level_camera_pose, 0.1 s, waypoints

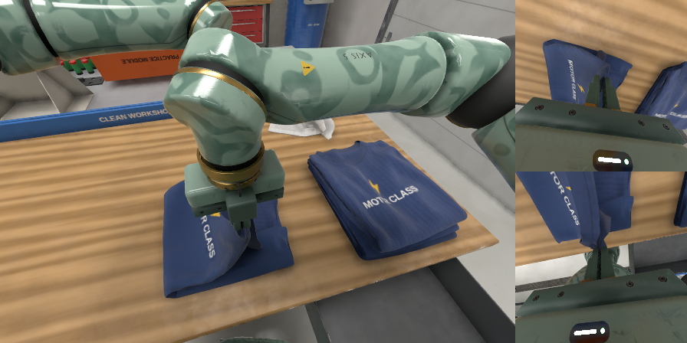R -26 294 155, 1 100 -1, 97 0 26, 3. L -83 297 385, 1 100 0, 97 -1 25, 7. Base. Head 3 49. Camera 1335, 0 75 66, 100 0 0
R493573289501600499597500526003 L479574346501600500597499525007 B500500500 E500500

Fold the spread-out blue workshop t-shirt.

R493574289501600499597499526001 L479574346501600500597499525008 E502500
